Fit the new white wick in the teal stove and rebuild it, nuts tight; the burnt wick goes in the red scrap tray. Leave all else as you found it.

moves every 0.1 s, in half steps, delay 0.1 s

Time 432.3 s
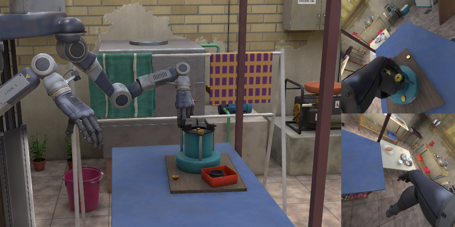C515 R434601555500600500588500452096t515488623i521606624m504606625r487607622l472604602e353593538 L509634712500600500494500600028t515475625i524432625m506433624r491459558l479459552e442605721

L499500498502420499500m500495501r499500502l500501504
L497500499500398500500r499500502l500501504e432554463
L497500499500392500500r500500502l500500503
L500500500500390500500r500500502
L500500500500390500500r500500502
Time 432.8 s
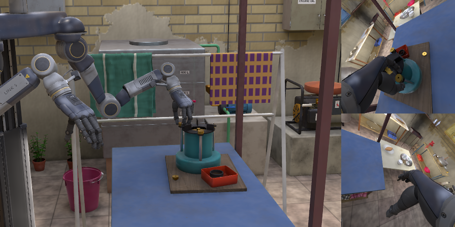C515 R434601555500600500588500452096t515488623i521606624m504606625r487607622l472604602e353593538 L509634712500600500431500572033t515476625i524431625m506427625r490459563l478461558e429616713

L500500500500392500500m500501500r500500502
L500500500503392501500r500500502l500500501
L500500500503392501500m500502500
L501500502500392500500
L501500502500392500500m500502500
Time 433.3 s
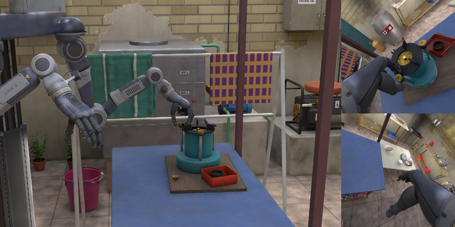C515 R434601555500600500588500452096t515488623i521606624m504606625r487607622l472604602e353593538 L509634712499600500403499478032t515476625i524431625m506428625r490460566l478461560e419622701

L499500503502392499500e548486493
L499500503502392499500i500499500
L499500503500394500500t500496500i500502500m500503500
L500500500500428500500t500494500i500505500m500505500
L500498500500472500500t500494500m500505500
